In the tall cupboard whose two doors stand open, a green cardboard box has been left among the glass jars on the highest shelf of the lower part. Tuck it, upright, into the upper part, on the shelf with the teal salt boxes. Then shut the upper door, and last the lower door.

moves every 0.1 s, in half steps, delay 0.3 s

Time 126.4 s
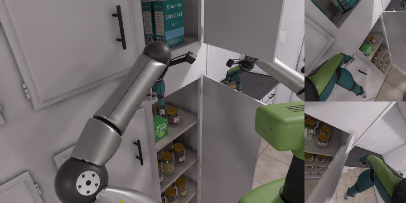C528 R590622501499600500473499596096t515488623i521606624m504606625r487607622l472604602e658617436 L497589414500600500528500404096t515512623i521394624m504394625r487393622l472396602e462577325

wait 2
L499498504504500499500
L498496513508500499500
L497496520513500502500
L495492529518500502500e502498493
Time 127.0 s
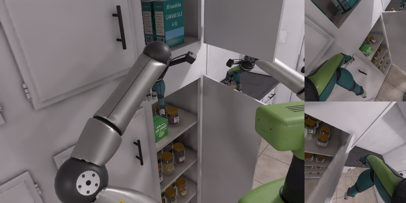C528 R590622501499600500473499596096t515488623i521606624m504606625r487607622l472604602e658617436 L497589415500600501528501404096t515512623i521394624m504394625r487393622l472396602e462577325

L493488534522500501500e504496488
L492484539526502501500e502498489
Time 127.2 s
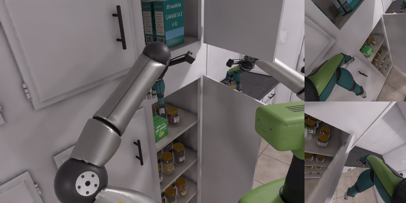C528 R590622501499600500473499596096t515488623i521606624m504606625r487607622l472604602e658617436 L496588417500600505528505404096t515512623i521394624m504394625r487393622l472396602e462577325

L494482542530504502500e498502488
L493476547535504503500e499502485
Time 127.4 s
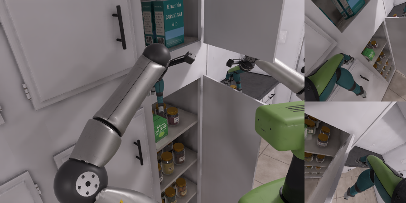C528 R590622501499600500473499596096t515488623i521606624m504606625r487607622l472604602e658617436 L495587421499599513528513405096t515512623i521394624m504394625r487393622l472396602e462577324

L495472546539506503500e498502484
L499468545540512505500e498502484
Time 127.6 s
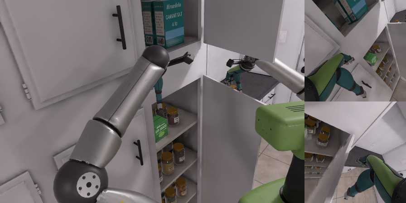C528 R590622501499600500473499596096t515488623i521606624m504606625r487607622l472604602e658617436 L495585426499597524526523406096t515512623i521394624m504394625r487393622l472396602e462577323

L502464542542514506500e498502482
L506464536542518506500e500502481
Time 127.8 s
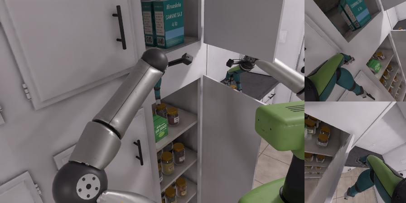C528 R590622501499600500473499596096t515488623i521606624m504606625r487607622l472604602e658617436 L494582432498593538524537410096t515512623i521394624m504394625r487393622l472396602e462577321

L513464530543522508500e499502479
L513466519541524507500e498504477
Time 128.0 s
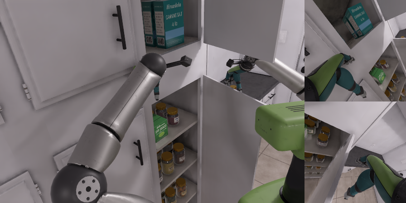C528 R590622501499600500473499596096t515488623i521606624m504606625r487607622l472604602e658617436 L494577437498586551518551416096t515512623i521394624m504394625r487393622l472396602e462577320

L513474508540526505500e494508472
L515484495536530506500e493512468
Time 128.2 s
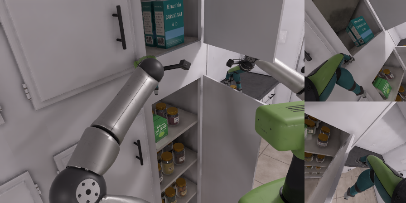C528 R590622501499600500473499596096t515488623i521606624m504606625r487607622l472604602e658617436 L495573441500577564510564424096t515512623i521394624m504394625r487393622l472396602e462577317

L521492482532534506500e493512468
L527502474527538505500e493514468
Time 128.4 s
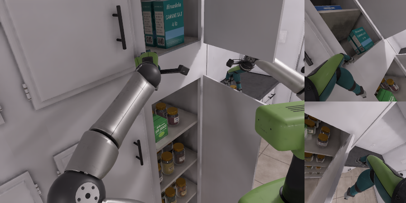C528 R590622501499600500473499596096t515488623i521606624m504606625r487607622l472604602e658617436 L497570443505566575501575434096t515512623i521394624m504394625r487393622l472396602e462578315

L534514465524542507500e494514470
L535524456517544507500e494514472
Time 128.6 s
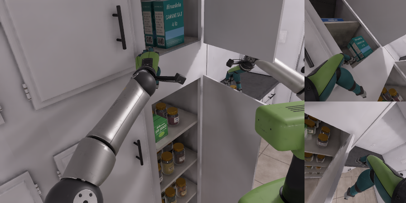C528 R590622501499600500473499596096t515488623i521606624m504606625r487607622l472604602e658617436 L499568441513557581491582443096t515512623i521394624m504394625r487393622l472396602e462579311

L538532446513546506500e496514472
L538542440506546506500e497512473
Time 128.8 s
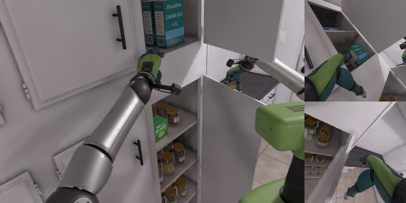C528 R590622501499600500473499596096t515488623i521606624m504606625r487607622l472604602e658617436 L503569438524551583481586453096t515512623i521394624m504394625r487393622l472396602e461580308

L538548434505546507500e498512475
L534552429500546506500
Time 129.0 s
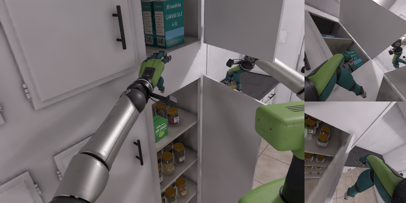C528 R590622501499600500473499596096t515488623i521606624m504606625r487607622l472604602e658617436 L508572432536547580471588462096t515512623i521394624m504394625r487393622l472396602e460582305

L528552429496544506500
L524550430494542506500e500508483
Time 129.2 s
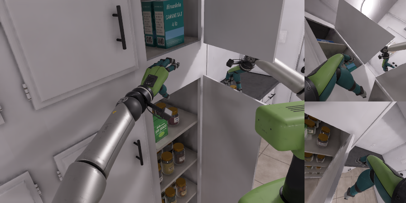C528 R590622501499600500473499596096t515488623i521606624m504606625r487607622l472604602e658617436 L513578424548546574463588469096t515512623i521394624m504394625r487393622l472396602e459584302

L520548431494538506500e501506485
L515544435493534505500e501506485
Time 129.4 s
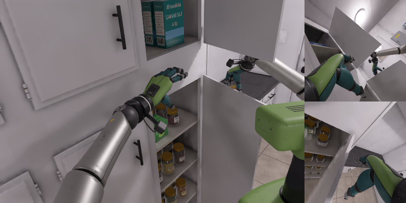C528 R590622501499600500473499596096t515488623i521606624m504606625r487607622l472604602e658617436 L516583416559548565457587475096t515512623i521394624m504394625r487393622l472396602e459586300

L511540441491530505500
L509532452491526505500
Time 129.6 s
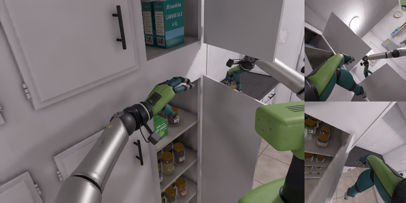C528 R590622501499600500473499596096t515488623i521606624m504606625r487607622l472604602e658617436 L519589408566551555451585480096t515512623i521394624m504394625r487393622l472396602e459587298

L505526460492522503500
L502518470494514502500
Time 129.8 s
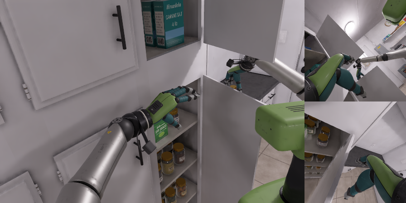C528 R590622501499600500473499596096t515488623i521606624m504606625r487607622l472604602e658617436 L521593401571553546448584484096t515512623i521394624m504394625r487393622l472396602e458588296

L502512480496508501500
L501506491498506501500
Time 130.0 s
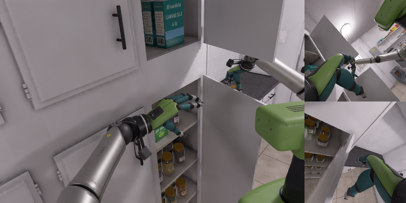C528 R590622501499600500473499596096t515488623i521606624m504606625r487607622l472604602e658617436 L522596396574555538446583486096t515512623i521394624m504394625r487393622l472396602e458589296

hold
hold
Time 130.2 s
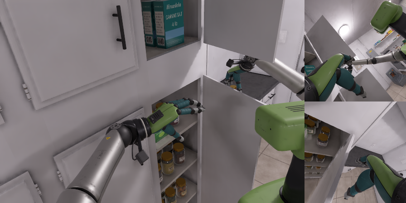C528 R590622501499600500473499596096t515488623i521606624m504606625r487607622l472604602e658617436 L522598394575556535445583487096t515512623i521394624m504394625r487393622l472396602e458589295

hold
L496512499506496500500e498508494
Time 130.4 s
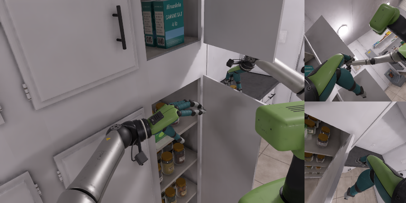C528 R590622501499600500473499596096t515488623i521606624m504606625r487607622l472604602e658617436 L522598393576556534445582487096t515512623i521394624m504394625r487393622l472396602e458590295

L485530501513494500500
L475552502521490499500
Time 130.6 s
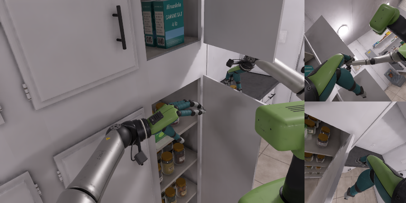C528 R590622501499600500473499596096t515488623i521606624m504606625r487607622l472604602e658617436 L522598393576556534445582487096t515512623i521394624m504394625r487393622l472396602e458589295

L468568505527488499500
L467578508532486499500
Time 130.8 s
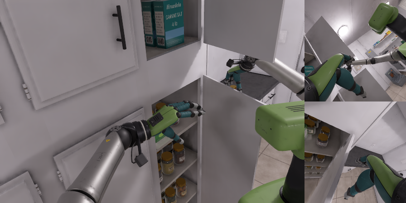C528 R590622501499600500473499596096t515488623i521606624m504606625r487607622l472604602e658617436 L520601394575554538445583490096t515512623i521394624m504394625r487393622l472396602e456592294

L469582513532486501500e468572494
L473584520532486501500e472564504
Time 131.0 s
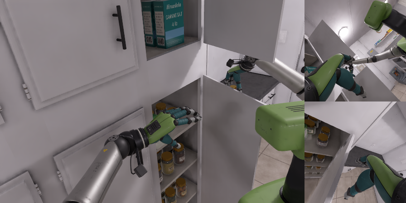C528 R590622501499600500473499596096t515488623i521606624m504606625r487607622l472604602e658617436 L517608394573549547446584496096t515512623i521394624m504394625r487393622l472396602e452600292

L475584526532486501500e471564514
L478582535533486503500
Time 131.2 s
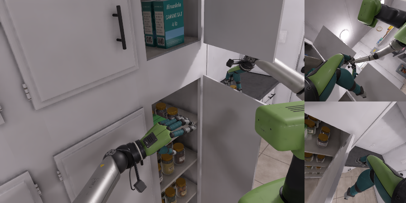C528 R590622501499600500473499596096t515488623i521606624m504606625r487607622l472604602e658617436 L513617396570543556446584503096t515512623i521394624m504394625r487393622l472396602e448609292

L484582544534486505500
L490578555532484506500
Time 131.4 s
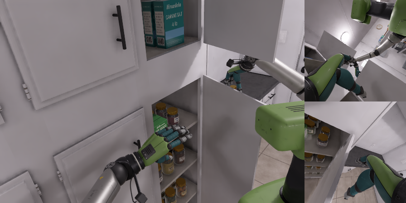C528 R590622501499600500473499596096t515488623i521606624m504606625r487607622l472604602e658617436 L511626399567536565446583510096t515512623i521394624m504394625r487393622l472396602e445616293

L495576565531484508500
L503570573529482511500
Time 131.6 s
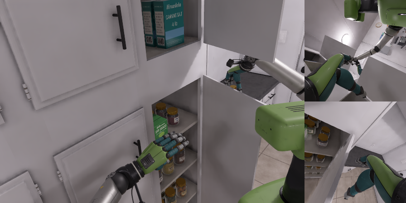C528 R590622501499600500473499596096t515488623i521606624m504606625r487607622l472604602e658617436 L509635404563528572444581518096t515512623i521394624m504394625r487393622l472396602e441625297

L509564580528480513500
L515552578522478515500
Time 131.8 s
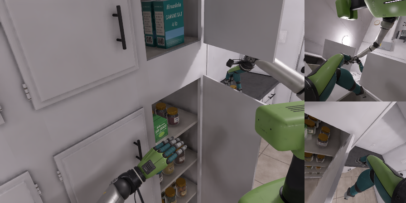C528 R590622501499600500473499596096t515488623i521606624m504606625r487607622l472604602e658617436 L508643411558521579440577524096t515512623i521394624m504394625r487393622l472396602e438637303

L518542576519474517500
L520534569517472517500
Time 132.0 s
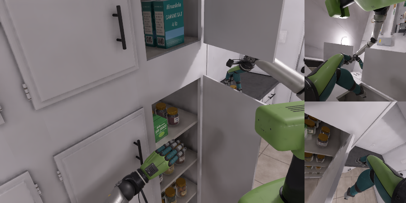C528 R590622501499600500473499596096t515488623i521606624m504606625r487607622l472604602e658617436 L509650420551514585435571527096t515512623i521394624m504394625r487393622l472396602e437650310

L520528563513472519500
L520522557511470519500
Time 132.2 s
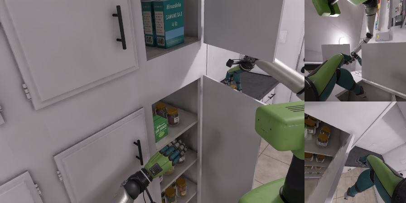C528 R590622501499600500473499596096t515488623i521606624m504606625r487607622l472604602e658617436 L511654429542511590428565526096t515512623i521394624m504394625r487393622l472396602e438660316

L518518551509468518500
L513514544506470517500
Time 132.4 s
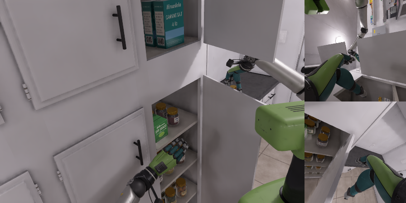C528 R590622501499600500473499596096t515488623i521606624m504606625r487607622l472604602e658617436 L513658436532508594422558522096t515512623i521394624m504394625r487393622l472396602e440668321

L513510542505468520500
L511508543503468520500
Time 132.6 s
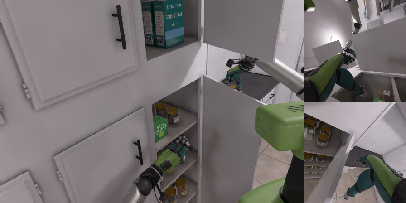C528 R590622501499600500473499596096t515488623i521606624m504606625r487607622l472604602e658617436 L514660442521507598416552514096t515512623i521394624m504394625r487393622l472396602e442674326

L508508540502470518500
L506506540502468518500
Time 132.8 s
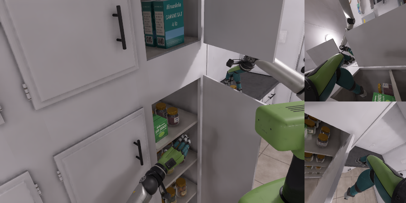C528 R590622501499600500473499596096t515488623i521606624m504606625r487607622l472604602e658617436 L515661447508506599411545505096t515512623i521394624m504394625r487393622l472396602e445679330

L503504539502468518500
L501504540502470518500
